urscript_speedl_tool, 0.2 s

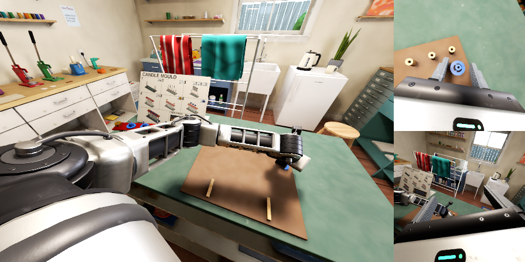R 354 6 74, -1 7 100, 91 -40 4, 110. L 358 418 348, 50 77 40, 62 0 -78, 50. Base. Head 41 38. Camera 463, 0 61 79, 100 0 0

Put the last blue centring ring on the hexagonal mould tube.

speedl(in_tool([0.000, 0.000, 0.000, 0.00, 0.00, 0.00]), a=5) # right
rq_move(0) # right
speedl(in_tool([-0.028, 0.001, 0.032, 0.01, 0.01, 0.01]), a=5) # left
rq_move(140) # left
set_base([0.000, 0.000, 0.00])
set_head([0.00, 0.00])
